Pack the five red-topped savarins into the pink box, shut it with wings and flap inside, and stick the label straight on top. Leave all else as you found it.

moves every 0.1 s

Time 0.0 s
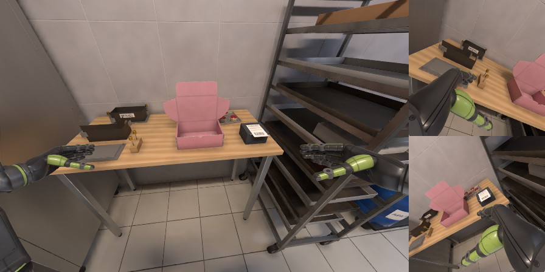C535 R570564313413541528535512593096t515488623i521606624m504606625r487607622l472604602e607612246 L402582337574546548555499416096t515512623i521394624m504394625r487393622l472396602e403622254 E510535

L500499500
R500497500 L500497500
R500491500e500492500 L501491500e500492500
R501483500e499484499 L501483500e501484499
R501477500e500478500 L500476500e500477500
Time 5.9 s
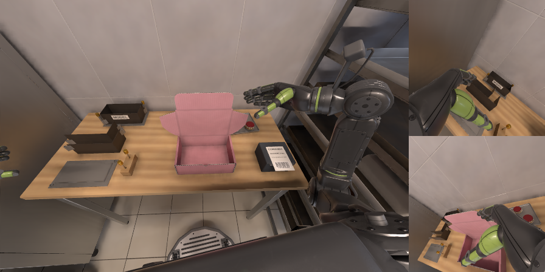C549 R536560335409541495500512599096t515488623i521606624m504606625r487607622l472604602e594608285 L370577298553546571581499441096t515512623i521394624m504394625r487393622l472396602e400617221 E489549

Ri498500500m500481499r500489501l500498501
Ri496500500m500456485r500458494l502476507
Ri495500500m502444462r502436467l506446496
Rm502458456r503448447l507438468
Ri498500500m502481468r502475456l504461454
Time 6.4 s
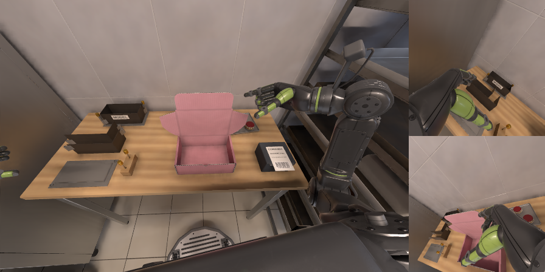C549 R536560335409541495500512599072t515488623i516604624m506545586r490540581l478542587e594608285 L370577298553546571581499441096t515512623i521394624m504394625r487393622l472396602e400617221 E489549

Rl502488462
Rm500499494
Rt500501500i500499500m500500495r500501495l501501494 Lt500499500i500501500m500501500r500501500l500501500
R503501505503499498500t500512501i500489501 L505499503499501500500t500489501i500512501m500512500r500512500l500509505
R507504515508496494500t500514501i500488501l500500499 L512499508498502501500i500513501l500508504
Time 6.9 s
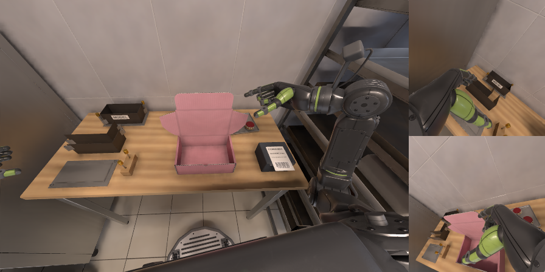C549 R537560336410543495499509600061t515494624i516598625m506544574r490540567l479539559e594607285 L372577299553547570580499440090t515506624i521402625m504400625r487400622l472400605e400617221 E489549

R512508526513493489500t500507502i500493502 L520498515496503501500t500485501i500513501m500512500r500512500
R516512535517492486500t500516501i500484501m500500498r500500497l500500498 L527497521495505502500t500487500i500512500m500512500r500512500l501510504
R517513539520491484500t500507500i500493500m501500500r500500499l501500500 L530497524494506502500t500487500i500511500m500512500r500512500l500513502
R517514539521490483500t500518499i500483499m500500498r500501498l500500498 L531498524494506502500t500488500i500510500m500512500r500512500l500513501
R516516538521490483500t501525496i501477496m500500497r500500497l500500497 L531498523494506502500t500488500i500511500m500512500r500512500l500510500
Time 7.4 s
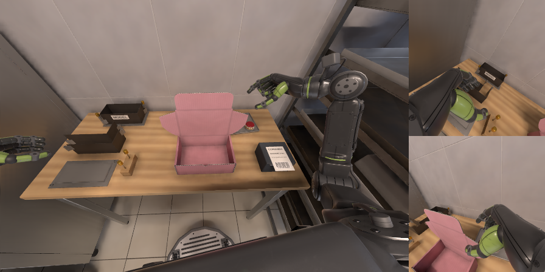C549 R545569355426568499479479596034t515513625i516580626m506544573r490540565l479539558e596603288 L386577310558556560574495433053t515487624i521419626m504419625r488418622l473420609e395614225 E489549

R514517536520489483500t500493499i500507499m500500501r500500501l500500501 L531498523494506502500t500490500i500512500m500512500r500512500l500510499
R513518534520489483500i499515500l500500502 L530498523495505502500t500491500i500508500m500511500r500511500l500504500
R511519533520489482500m500500503r500500502l500500502 L530498523496505502500t500498500i500506500m500505500r500505500l500504500
R510521532519488482500r500500501l500500501 L530498522496505501500t500497500m500504500r500503500l500503500
R508522530518487482500t500498500 L530499521497505501500t500500499m500501500
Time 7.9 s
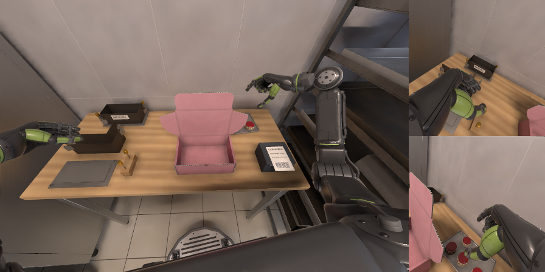C549 R552581374450586511449461576048t515503624i515590625m506543574r490540566l478539559e596598294 L403577322561563548568490427032t515478624i521431626m504431625r488430622l472428609e389608234 E489549

R507523528518487482500 L529500521498505502500t500493499i500504499m500503499
R505523527518486482500 L529500521499505502500t499500500i500501500m500501500r500501500
R503522525518485482500 L529500521500505501500t500495499i500503499m500502499
R501521523517485483500 L528500521500505501500t500500501i500498500m500499500e509500526
R500521521517485483500 L528500521501504501500e511501525
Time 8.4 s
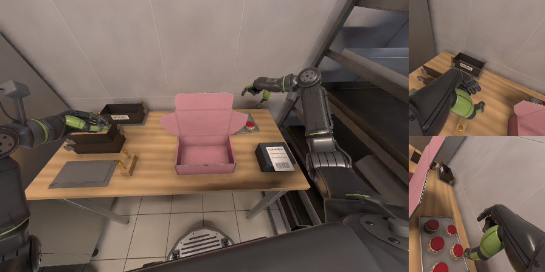C549 R555594389474592529419463545048t515503624i515590625m506543574r490540566l478539559e592593300 L418578334563565541561491421026t515474624i521433625m504432625r488431622l472429609e390605246 E489549

R499521519516484482500 L528501520502504501500e511502522
R498521518516483482500 L528502519502504501500t500501500
R497520517515483483500 L527501519503504501500
R496520516515482483500 L527501520503504501500
R496520516515482483500 L527502520503504501500
